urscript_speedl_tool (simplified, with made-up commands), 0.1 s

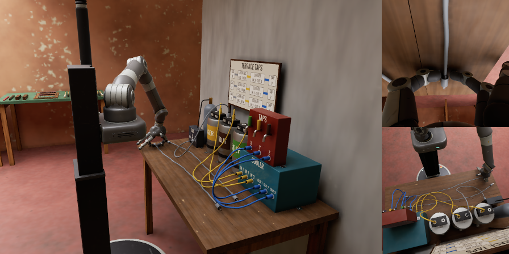R -242 691 1867, -16 97 18, -91 -7 -40, 18, tips 0 -21 157, 30 125 157, 0 20 160, -30 125 156. Base. Camera 696, 0 28 96, 100 -2 0

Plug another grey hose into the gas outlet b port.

speedl(in_tool([0.026, -0.006, -0.015, 0.00, 0.00, 0.00]), a=5)
rq_move(224)
set_thumb([0.000, 0.000, 0.000])
set_index([0.000, 0.000, 0.000])
set_middle([0.000, 0.000, 0.000])
set_ring([0.000, 0.000, 0.000])
set_base([0.000, 0.000, 0.00])
